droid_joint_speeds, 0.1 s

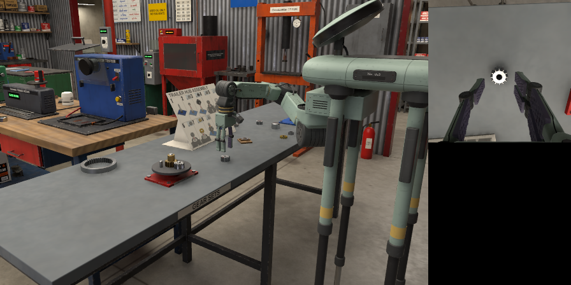R joints 51 104 -71 125 -68 97 -99, 575 96 911, 0 1 -100, 4 100 1, 54. Torso joints 584. Base. Camera -277 1337 1379, 57 -77 -29, -81 -59 0

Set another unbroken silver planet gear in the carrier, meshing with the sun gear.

[0.00, 0.00, 0.00, 0.00, 0.00, 0.00, 0.00, 0.55, 0.000, 0.000, 0.000, 0.00]
